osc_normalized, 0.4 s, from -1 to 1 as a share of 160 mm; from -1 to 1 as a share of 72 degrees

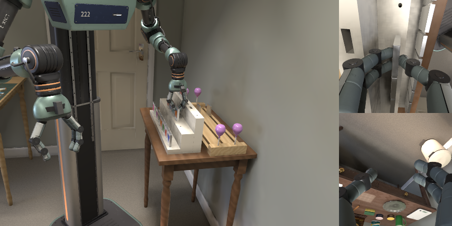R 411 -338 265, 21 0 -98, 0 100 0, 56, tips 0 -37 145, 12 36 146, -12 36 146. L 221 350 166, 3 4 -100, -55 -83 -6, 6, tips 0 12 145, 12 -11 147, -12 -11 147. Base. Camera 1022 -611 630, -62 70 -37, 73 68 6

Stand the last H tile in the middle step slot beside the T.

[0.000, 0.000, 0.000, 0.000, 0.000, 0.000, 0.10, 0.000, 0.000, 0.000, 0.000, 0.000, 0.000, 0.000, 0.000, 0.000, -0.002, -0.004, -0.020, 0.000, 0.000, 0.000, 0.78, 0.000, 0.056, 0.010, 0.000, -0.048, 0.009, 0.000, -0.048, 0.009, 0.000, 0.000, 0.000]
